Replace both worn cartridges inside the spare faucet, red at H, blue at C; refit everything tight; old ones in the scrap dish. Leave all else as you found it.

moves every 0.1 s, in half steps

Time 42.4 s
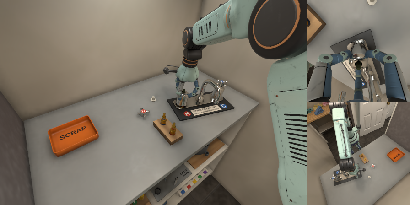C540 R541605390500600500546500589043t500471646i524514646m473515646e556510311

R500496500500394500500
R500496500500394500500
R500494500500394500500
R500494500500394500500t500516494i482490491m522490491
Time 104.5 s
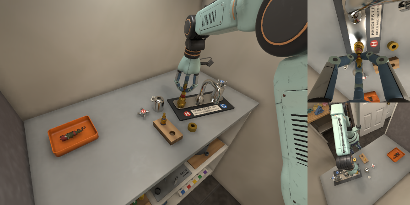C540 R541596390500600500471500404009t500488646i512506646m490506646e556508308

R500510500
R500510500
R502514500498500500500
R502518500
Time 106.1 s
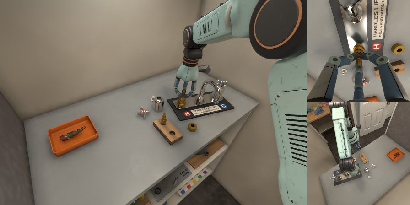C540 R541604390500600500471500404009t500488646i512507645m490506645e556510311

R502522500
R500528500i474485480m527485480
R500502502500500500500
hold
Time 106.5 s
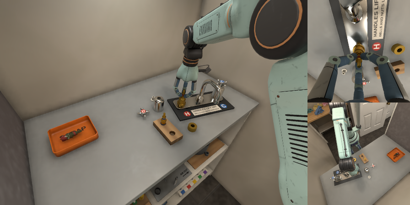C540 R541604391500600500471500404009t500488645i512506645m490506645e556510311

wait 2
R500502500
hold
Rt500518489i477487484m523486483
R502502498498500500500t500508496i489494494m510494494
Rt500499500i501500500m499500500
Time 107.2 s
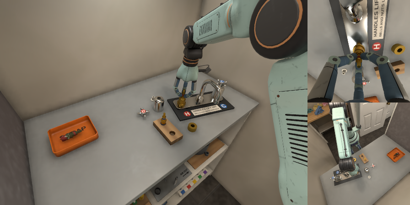C540 R541604390500600500471500404010t500487646i512506645m489506645e556510311

Rt500498500i502501500m498502500
R500500500t500496500i504502500m497503500
R500484500t500494500i505503500m495504500
R500464500i504503501m495503501
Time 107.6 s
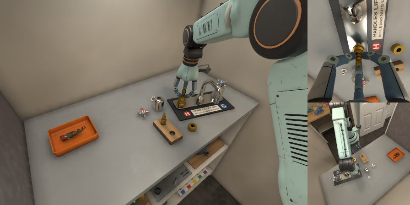C540 R541604390500600499471499404017t500484646i515508645m486508646e556509310

R500448498
R500442498t500495501i504503501m495502501
R503450484t500487500i511507500m489506500
R508466463t500488500i510506500m490506500
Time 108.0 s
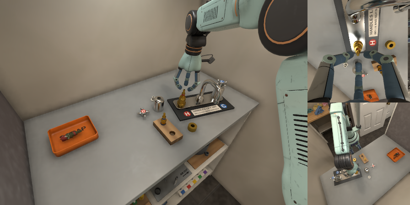C540 R542592389500600500471500404033t500475647i521512646m479512647e557506306

R514486435
R518504414500498500500
R521522402
R519536402
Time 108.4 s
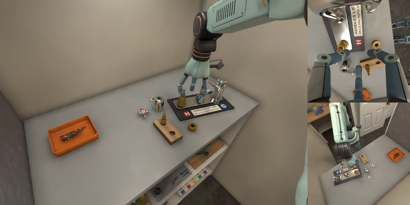C540 R545592372500600500472500404049t500467646i528516646m472516647e559497292

R517548412
R516556424
R511552449
R505538477
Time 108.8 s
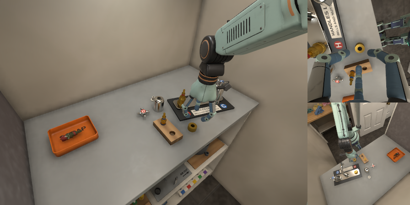C540 R549603356500600500472500404050t500467646i528516646m472516647e560494283

R501524494
R500514500
R500506500
hold
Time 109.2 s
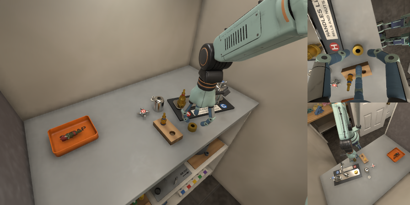C540 R549606355500600500472500404050t500467646i528516646m472516647e560494284

hold
R502520502
R501538504
R501548504
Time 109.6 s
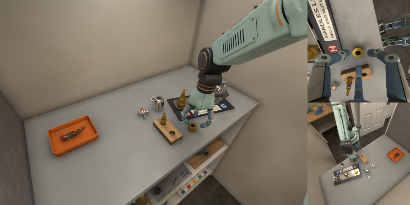C540 R549610355500600499472500404050t500467646i528516646m472516647e560495286

R500548502
R500536500
R500522500t500504500i496498500m504497500
R500510500
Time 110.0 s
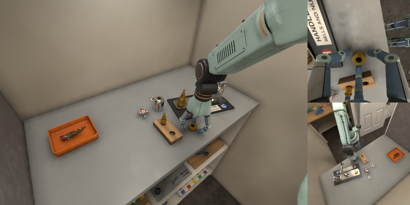C540 R549618355500600499472500404048t500468646i528516646m472516647e559497291

R500504500t500504500i496498500m504497500
Rt500504500i496498500m505498500
Rt500504500i496498500m505498500
Rt500504500i496498500m505498500
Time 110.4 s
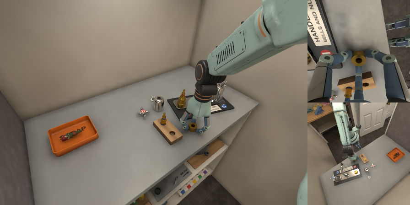C540 R549619355500600500472500404037t500473646i523513646m478513647e558498292

Rt500504500i496498500m505497500
Rt500504500i501500500m500500499
Rt500505498i493496497m508495496
Rt500510496i485491493m516491492
Rt500515493i478487489m522487489
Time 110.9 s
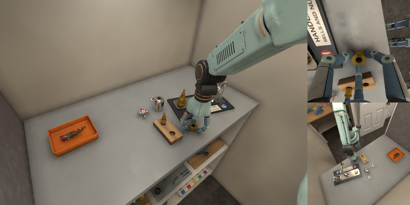C540 R549619355500600500472500404032t500476646i521512646m480512646e558498292

Ri480488489m520488489
Ri480489490
R500496500m519489490
R500482500
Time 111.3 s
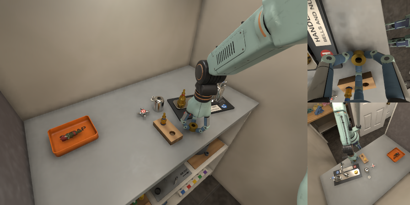C540 R549619355500600500472500404030t500476646i520512646m481511646e559497291

R500464502500498500500
R497442516500496500500
R493428531500492500500
R490424549500490500500
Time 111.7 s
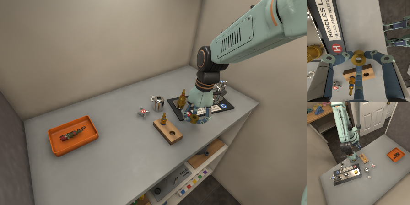C540 R548607359500600500475500403030t500476646i520512646m481511646e559496287

R487430563500492500500
R485438572500492500500
R484444576500492500500
R483450580500492500500
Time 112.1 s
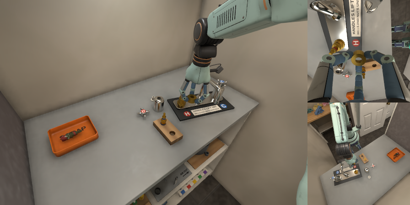C540 R545593374500600500481500402030t500476646i520512646m481511646e559499294

R483460580500490500500
R485478568500490500500
R488496555502492500500
R493512533502494500500
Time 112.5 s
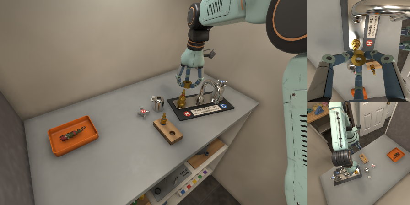C540 R542588389501600500488500401030t500476646i520512646m481511646e557506306

R497518514
R499514504
R500510500
hold
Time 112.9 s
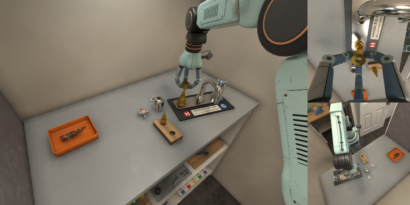C540 R542591391500600500489500401030t500476646i520512646m481511646e557507308

hold
hold
R498518498500498502500
R499538496
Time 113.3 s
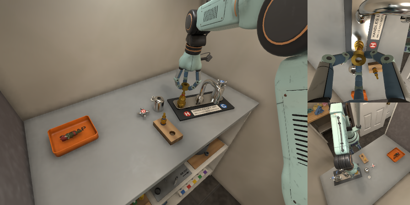C540 R541594390500600500490500400030t500476646i520512646m481511646e557507308

R498548498
R498546500
R500536500
R500526500
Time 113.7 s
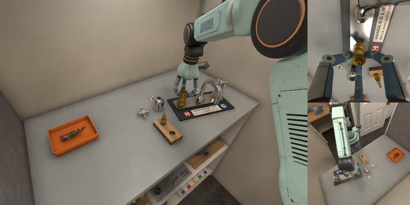C540 R541602390500600500490500400030t500476646i520512646m481511646e556509310

R500520498
R500516500
hold
R500502500
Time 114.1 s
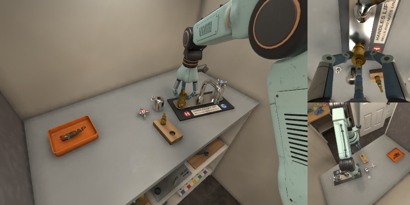C540 R541605390500600500490500400030t500476646i520512646m481511646e556510311

hold
hold
R500502500500522500500
R500502500500550500500
R500502500500578500500t500515493i481489490m518488490
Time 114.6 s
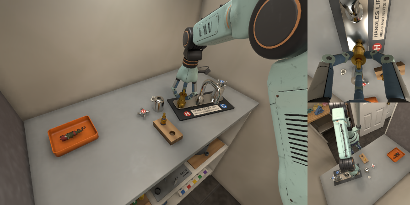C540 R541605390500600500465500406030t500476646i520512646m481512646e556510311

R500504500500598500500t500513494i484490492m515489492
R500502500500608500500t500514493i482489490m517488491
R500502500500610500500t500515493i481489490m518488490
R500502500500610500500t500516493
